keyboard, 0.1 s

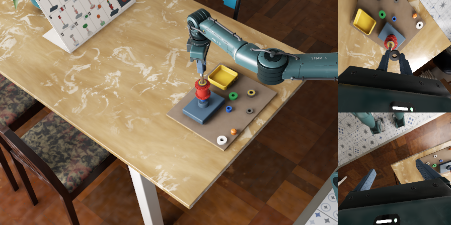R 507 1209 1313, 0 100 0, -79 0 -61, 110. L -10 1316 1255, -1 100 0, -26 0 -96, 27. Camera 1573, -7 78 63, 100 9 0

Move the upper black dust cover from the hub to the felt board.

L> d2 f4 s21 x27
